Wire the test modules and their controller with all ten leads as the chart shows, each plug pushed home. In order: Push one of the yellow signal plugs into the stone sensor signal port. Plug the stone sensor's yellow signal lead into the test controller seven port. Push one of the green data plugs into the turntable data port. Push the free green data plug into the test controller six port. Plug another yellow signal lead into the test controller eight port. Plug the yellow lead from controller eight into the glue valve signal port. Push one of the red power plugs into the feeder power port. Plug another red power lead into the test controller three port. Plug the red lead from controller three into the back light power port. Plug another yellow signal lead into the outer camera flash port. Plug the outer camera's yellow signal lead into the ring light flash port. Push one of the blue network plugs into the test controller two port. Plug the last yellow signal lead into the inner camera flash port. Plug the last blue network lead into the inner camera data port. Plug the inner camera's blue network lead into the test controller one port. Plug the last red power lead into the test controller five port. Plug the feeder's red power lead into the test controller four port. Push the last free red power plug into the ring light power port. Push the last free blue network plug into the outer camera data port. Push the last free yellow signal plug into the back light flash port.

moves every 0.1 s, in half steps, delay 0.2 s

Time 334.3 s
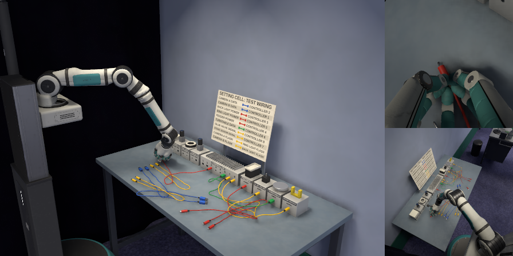C520 R453729745473579555535562429006t500490646i511496646m508508646r492508646l489496647e412595701

R499466498i493503496
R498456499
R498444499
R498436501
R498446501
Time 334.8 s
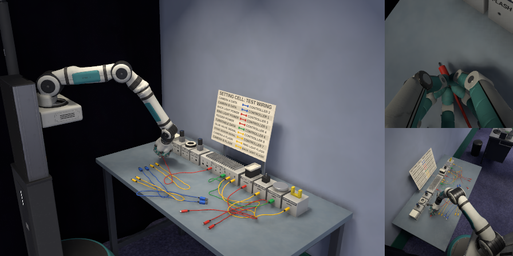C520 R453721745473579555535561429006t500490646i511496646m508508646r492508646l489496647e411589701

R498472501
R498492499
hold
R498498499
R495498504
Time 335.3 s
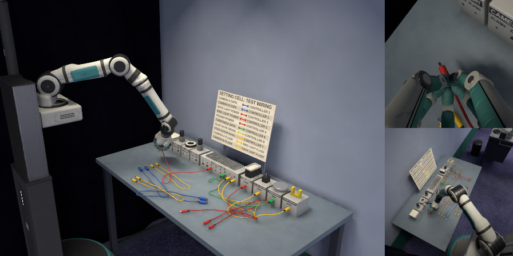C520 R453712745473579555535561429006t500490646i511496646m508508646r492508646l489496647e410581701

R484496515499504502500
R472492533499510504500
R455488553500522508500
R443486567500534513500
R448486564501544516500
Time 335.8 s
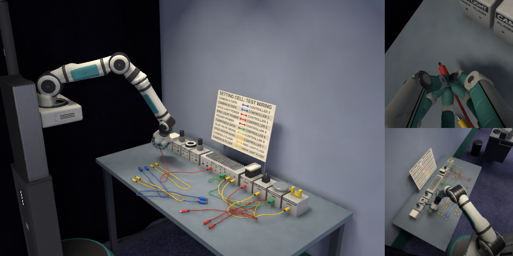C520 R449711750474578557529562427006t500490646i511496646m508508646r492508646l489496647e409579703

R460488554503550518500
R472492540505552517500
R480496529505552517500
R486498523507552517500
R494502521509552516500
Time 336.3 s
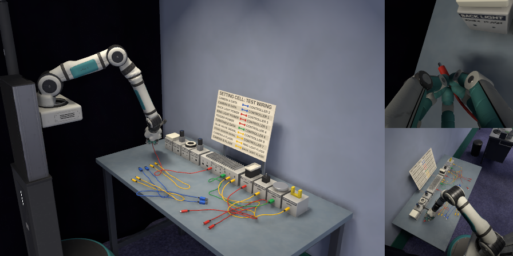C520 R439709765489574566487565425006t500490646i511496646m508508646r492508646l489496647e404570711

R499506517511552516500
R502510514513552515500
R508516512514552512500
R512522513514552511500
R518532518516554510500
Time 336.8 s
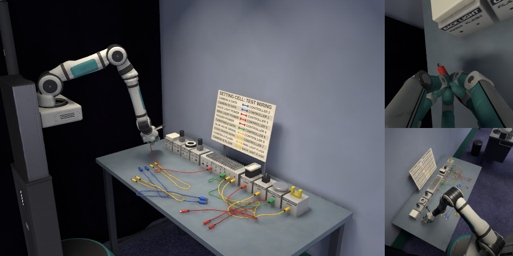C520 R439711770512568573445566448006t500490646i511496646m508508646r492508646l489496647e403570714

R524542518515552508500
R524544516512538505500
R519538513509524502500
R509522508504512501500
hold
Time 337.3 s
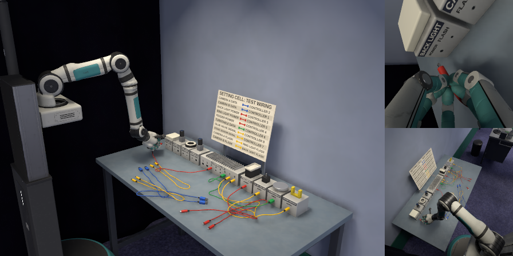C520 R445720774537561570426565483006t500490646i511496646m508508646r492508646l489496647e404581722

hold
R499498498
hold
hold
R502498499
hold
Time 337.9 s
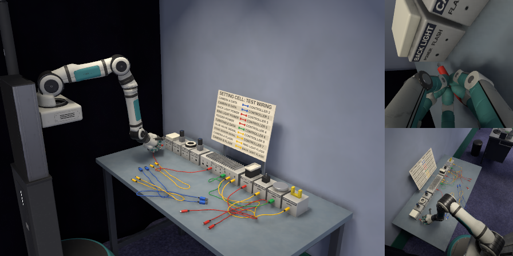C520 R446722775539560570425565486006t500490646i511496646m508508646r492508646l489496647e404585723

hold
hold
R505498503499504502500
R510498505495506506500
R511498509496508507500
R511498509495506506500
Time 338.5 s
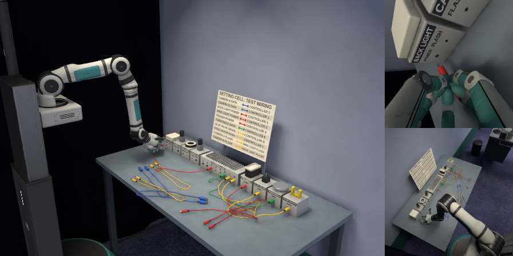C520 R447723775539561569424564487006t500490646i511496646m508508646r492508646l489496647e404584724

R511498507497504503500
R510498505
R507498504
R506498505
R506496505
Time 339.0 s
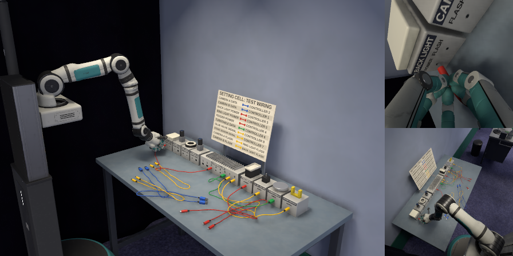C520 R450723778540565565421560488006t500490646i511496646m508508646r492508646l489496647e403583726

hold
hold
hold
R502496501506506492500
R502496501511510482500
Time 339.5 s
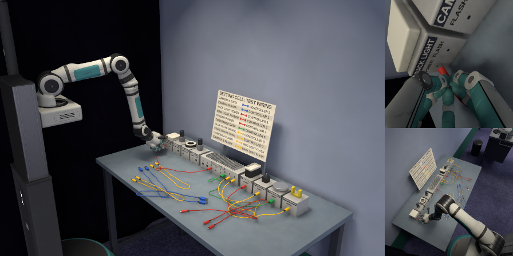C520 R451723778539565565421560488007t500490646i511497646m508509646r492509646l490497646e403584726

R498500501515512479500t500505497i492502495m494494495r506494495l508503495
R498498499515514479500t500506497i491503494m493493495r506492494l510503494
R499498498514514477500t500507497i490503494m493492494r507491494l511503494
R500498500512514478500t500507496i489503493m492491493r508490493l512503493
R505498503508508485500t500508495i487504492m491490492r509489492l513503492
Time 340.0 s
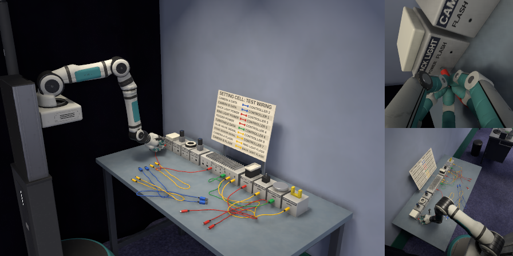C520 R451723779552553566429570500006t500491645i510497646m508509646r492510646l490497646e402589729

R510496505505504494500
R513494509
R514494511m491491493
R516494510
R518492511t500503499i494502497m496496498r504492496l506500497
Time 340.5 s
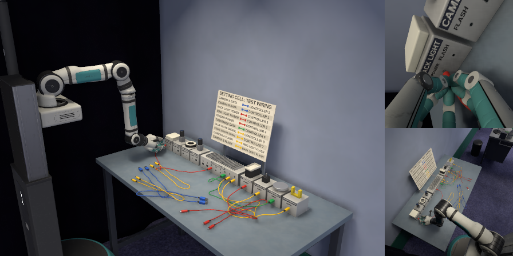C520 R452722779561544565436577508006t500492645i510497646m508508645r492511647l491499646e402594731

hold
hold
R512494507t500504498i493502496m496495497
R505496503t500499501i499500501m499499502r501496500l500498501
R502498499r501495500
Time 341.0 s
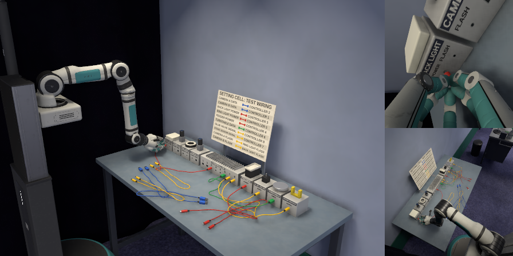C520 R452722779561545565435576507006t500491646i510497646m507509645r494512647l491499646e401593731

R499500498t500499500i499500500r501494499
R499500498r501494498
Rr502494497
hold
Rr503494497
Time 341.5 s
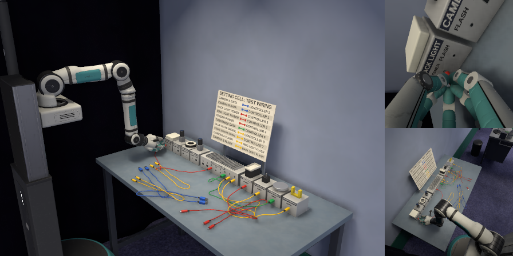C520 R451722779561544565436577508007t500489647i512496648m506508647r492510648l489497648e402594731

Rr503495497
R499498498r502498498
Rm499500500r502499499
Rm500500499
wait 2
R500498500
R502498501
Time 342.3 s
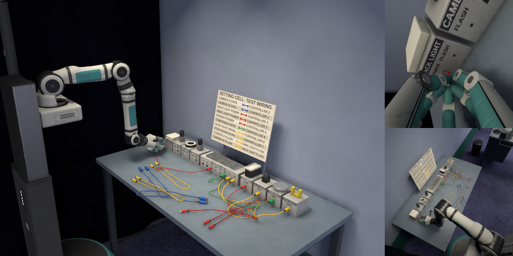C520 R451722779562544565437577508007t500488647i512496648m507509647r493510648l489496648e402594731

hold
Rr501498498
hold
Rr502497498
R502498499500498500500
R499498496496494507500r502498499
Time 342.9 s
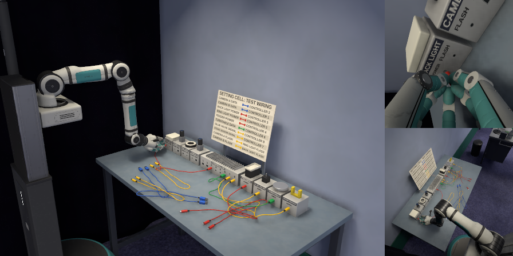C520 R452722779562544565436577508007t500488647i512496648m507509647r493510647l489496648e402594731

R494498493490490516500
R490498488487488520500r501498499
R490498488487486520500
R490498488487486520500
R490498488487488520500
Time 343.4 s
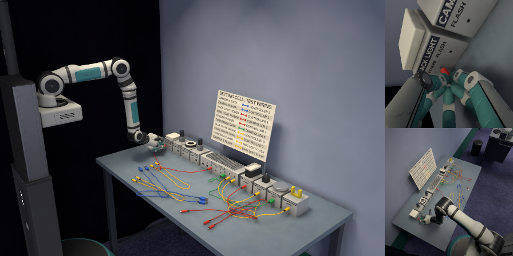C520 R450722778551555566428569498007t500488647i512496648m507509647r493510647l489496648e402589728

R494496493491492513500
R497498497
hold
hold
hold
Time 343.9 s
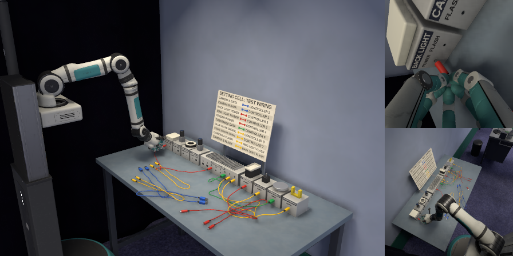C520 R448723776539565565421560488007t500488647i512496648m507509647r493510647l489496648e403583725

hold
Rt500499500i500500499m501501500r500500499l499500499
Rt500496500i503499499m503504500r498503499l496499499
Rt500492499i506498499m505507500r496506499l493498499
Rt500490500i509497499m506509500r494508500l491497500
Rt500492500m506509500l492497500
Rm505508500
Rm504506501
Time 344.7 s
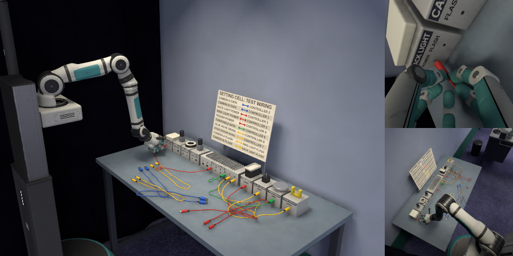C520 R448723776540565565421560488023t500479647i518494646m511515646r488516646l482494646e403583725

hold
Rm501503501
R499492498
R498484499m500502501
R492476494m500501501
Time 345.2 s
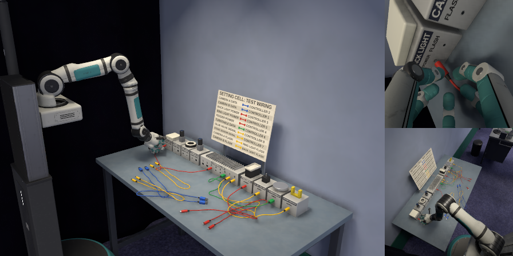C520 R448723776540565565421560488032t500477647i522493646m515520646r486519647l478493646e403583725

R488472489499500498500
R489476491493496485500m499499500
R491486498489490470500m499498500
R495492504485484458500m499498500
R495496506486482454500
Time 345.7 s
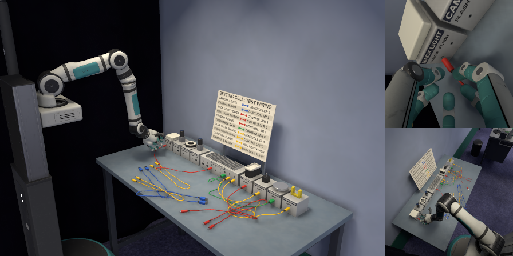C520 R447717775543564564426565484032t500477647i522493646m515521647r486519647l478493646e402578725

R499498504490480453500
R499500504493478454500
R501500504497482461500
R501502504498488473500
R500502500500492487500
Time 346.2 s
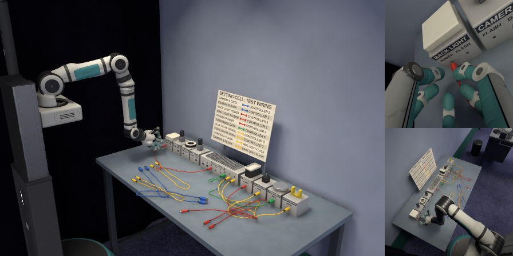C520 R447716776555550567462586466031t500477647i522493646m514520647r486519647l478493646e401583728

hold
hold
hold
R510514505
R519530513
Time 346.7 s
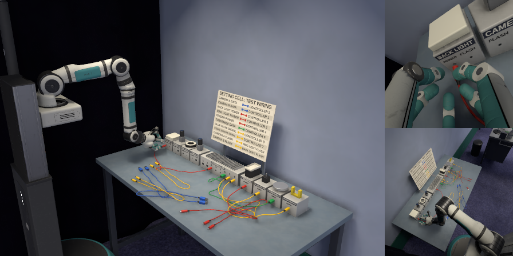C520 R447717777556546569471589465031t500477647i522493646m514520647r486519647l478493646e402587728

R514534512
R506526507
R500514500
R499508498
hold
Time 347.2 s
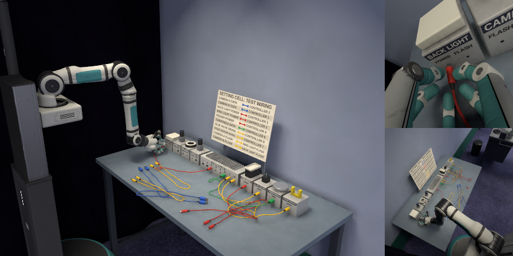C520 R450724779556546570471589465031t500477647i522493646m514520647r486519647l478493646e403594729

R499500498
Rt500502500i499501500m498499500r501498500l501501500
Rt500505500i496502500m496496500r504495500l505502500
Rt500509500i493503500m495493500r505493500l508503500
Rt500510500i490503500m494491500r505494500l510503500
Rt500505500i495501500m496495500r504495500l505502500
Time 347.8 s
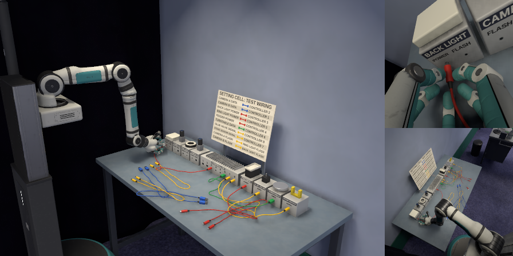C520 R450725779556546569471589465024t500480647i520494646m512516647r488516647l480494647e403595729

Rt500505500i495501500m497496500r504495500l506502500
Rt500503499i497501499m497496498r503496498l503501499
Rt500506497i492503496m494492495r506492495l508502496
Rt500501500i497501500m498498499r502498499l502501500
Rt500501499i499500499m498498498r502498498l502500499
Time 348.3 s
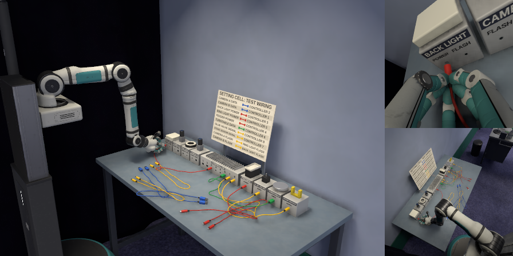C520 R450725779556546569471589465008t500489647i512496647m508510647r492510647l488496647e403595729

R502496499t500505497i494502496m495494495r506493495l507502496
R504496501t500509495i488504493m491489492r509488492l513504492
R506496505t500510495i486504492m490487491r510487491l514505491
R508496506
R511494509499500498500i488504493l513504492
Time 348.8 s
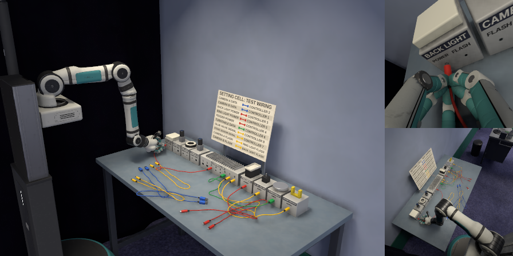C520 R450724779556546569471589465005t500491646i510497645m507509646r493509647l490497646e403595729

R514496511
R514496512
R517496514
R519494515
R520496517
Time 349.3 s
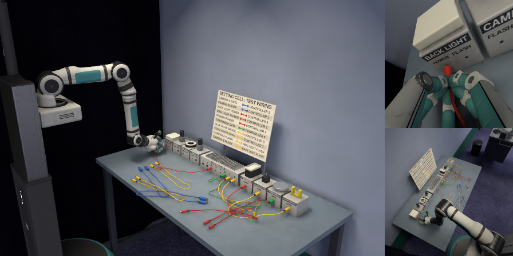C520 R451724780556546569471589464005t500491646i509498645m506509646r492509647l491498646e403595729

R517494516
R517494516
hold
R511496509
R503498503
R500500500
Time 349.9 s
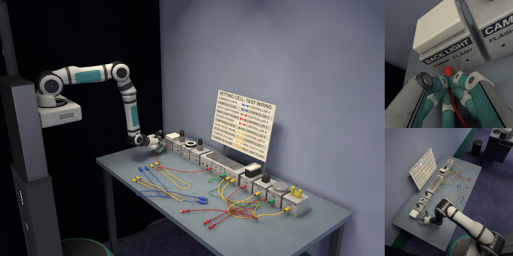C520 R452724780556546569471589464005t500492645i509499645m505510647r492509647l491499645e402594730

R498502499
Ri489502494r510488491l512502493
R498500499t500507496m493488492l511502493
Ri490502494r510489492l511502494
Rt500506496m493489493r509490492l510502494
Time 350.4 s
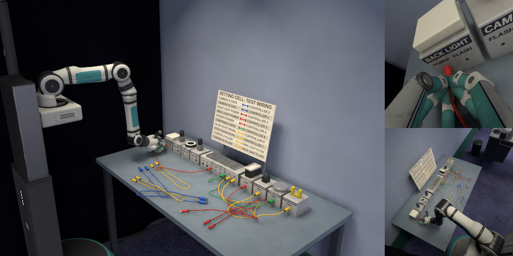C520 R451724780556545569472589464004t500492646i509498645m505509646r492509647l491499646e403595729

Ri491502494
Rt500505498i493502496m494491495r508492494l508501496
Rt500504498i494501497m495493495r507493495l507501496
Rt500500499i498500498m498497497r504497496l502499498
Rt500492500i506497500m504504499r498505498l494497500
Rt500487501i511496501m507509500r494510499l488495501
Rt500488501i512496502m507509500r494511500l489495501
Rm505507501r495508501l492497501
Rt500497500r498503501
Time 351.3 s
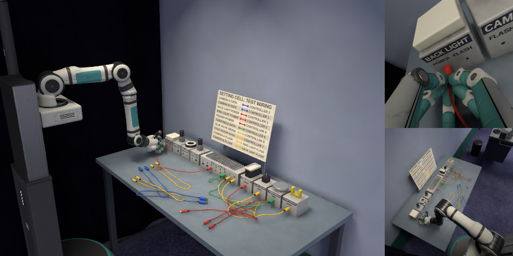C520 R451724780556546569472589464014t500484646i514495645m509512646r491512645l486496646e403595729

Ri501500500
hold
R497494497
R496488495
R494480493
R491474492
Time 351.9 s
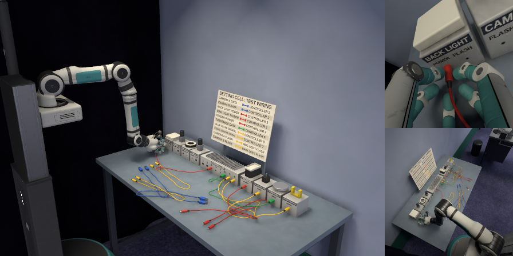C520 R451724780556546569472589464030t500477646i522493647m513519647r486519647l478493647e403595729

R481470487
R478468482
R483480486
hold
hold
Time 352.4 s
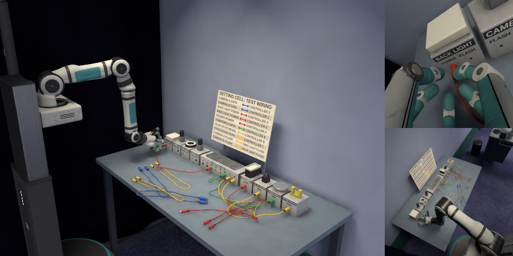C520 R448718777556546569471589464030t500476646i522493647m513519647r486519647l478493647e402588729

hold
R497484484499490502500t500502500i498500500m499499500r501498500l502501500
R498468467495478504500t500505500i495501500m497496500r503496500l505502500
R505464448491466505500t500501499i499500499m499499499r501498499l502501499
R511472434490458507500t500504498i494502497m496494497r504494497l506502497
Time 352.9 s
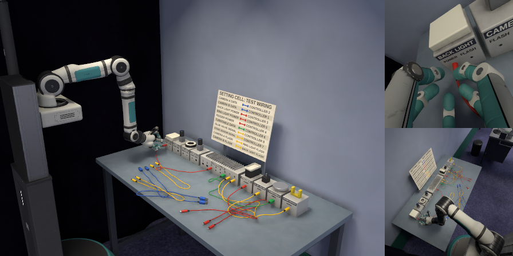C520 R447716776554546570472589463030t500477646i522493647m513519647r486519647l478493647e403586727

R517478424488456508500t500501500i499501500m499499500r501499500l502500500
R518484420487456506500t500501500i498501499m499498499r501498499l502500499
R520488419487454504500t500503498i495502497m497495497r503495497l506502497
R521492416486454502500t500508496i489504494m493490494r507490494l511504494
R523494416486454502500i490503495l510504495
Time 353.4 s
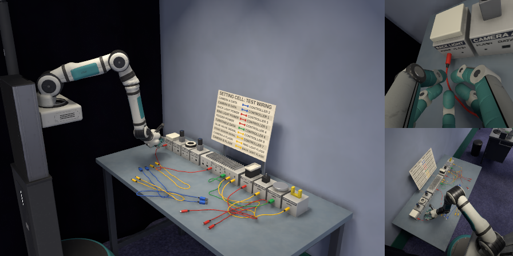C520 R449709760525556579484583447021t500481646i518494645m510515646r489515646l483494646e408576705

R524498411484450501500m496495497
R526500407483446499500t500499501i500501501m500500501r501500500l500501500
R526504405482446497500t500494504i508498505m505507505r496506504l492498505
R524506407482446497500t500496503i505499503m502504503r498503503l495499503
R522512414482444495500t500497502i506499503m503505503r496505503l494498503
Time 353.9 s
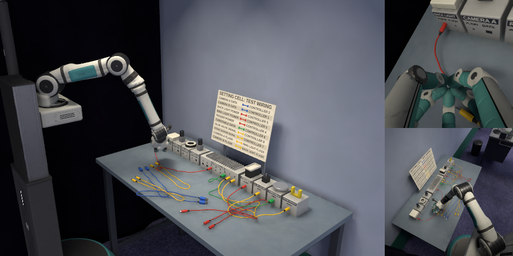C520 R454709737490566574510575435007t500486643i510496642m506509642r494509642l490496642e410579690

R521516423481444493500
R512518442485452492500r498502501
R505518467490464495500
R498512488494478495500
R497504497
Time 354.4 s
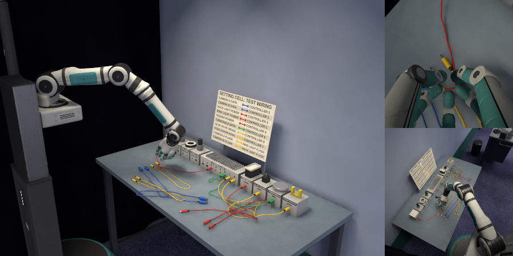C520 R459713716463577552545564438020t500482646i517495646m510515647r489515646l483494646e412590685

hold
hold
hold
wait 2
R497498503
hold
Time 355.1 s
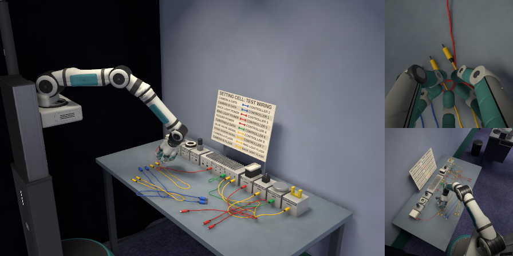C520 R459715714459579546552562441020t500482646i518495646m510515647r489515646l483494646e413593686

R496498501
hold
hold
R483508520
R468520541
R463526551
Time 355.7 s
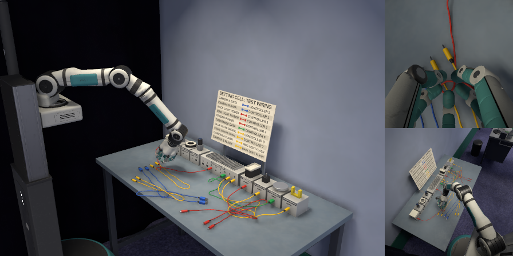C520 R459715714460579546552562441020t500482646i518495646m510515647r489515646l483494646e413593686

R464524548500502500500
R464524546
R467524543500502500500
R477524528
R490522509
